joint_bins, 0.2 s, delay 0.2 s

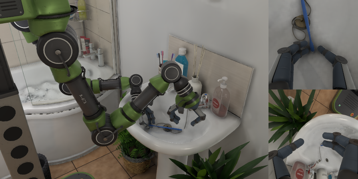R joints 20 11 125 157 100 25, 475 -407 957, 0 -1 -100, -55 83 -1, 45, tips 0 -32 130, 12 30 131, -12 30 131. L joints -27 15 77 49 -93 47, 503 -131 757, 25 -44 -86, -87 -49 0, 25, tips 0 20 146, 12 -24 147, -12 -20 147. Torso joints 583. Camera -104 -941 1582, 46 72 -52, 84 -55 -2

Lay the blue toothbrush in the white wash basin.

128 128 128 128 128 128 91 128 128 128 128 128 128 128 128 128 129 121 146 129 128 128 47 128 128 128 128 128 128 128 128 128 128
